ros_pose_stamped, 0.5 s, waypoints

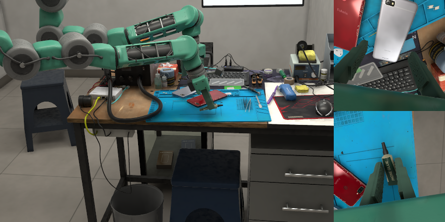R 605 180 34, 35 9 -93, 26 -97 0, 22. L 486 395 68, 0 0 -100, -85 53 0, 82. Base. Camera 859 -1281 707, -25 87 -42, 96 26 -5
right_pose: {position: {x: 0.6045, y: 0.1798, z: 0.0338}, orientation: {x: -0.974, y: -0.126, z: -0.184, w: 0.025}}
right_gripper: {position: 0.0225}
left_pose: {position: {x: 0.4858, y: 0.3952, z: 0.0684}, orientation: {x: 0.483, y: -0.875, z: 0.000, w: 0.000}}
left_gripper: {position: 0.0821}
base: {forward: 0.0000, left: 0.0000, turn_left: 0.000}

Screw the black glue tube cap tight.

right_pose: {position: {x: 0.6032, y: 0.1786, z: 0.0099}, orientation: {x: -0.979, y: -0.128, z: -0.154, w: 0.023}}
right_gripper: {position: 0.0210}
left_pose: {position: {x: 0.4855, y: 0.3944, z: 0.0688}, orientation: {x: 0.480, y: -0.877, z: 0.002, w: -0.002}}
base: {forward: 0.0000, left: -0.0004, turn_left: 0.000}
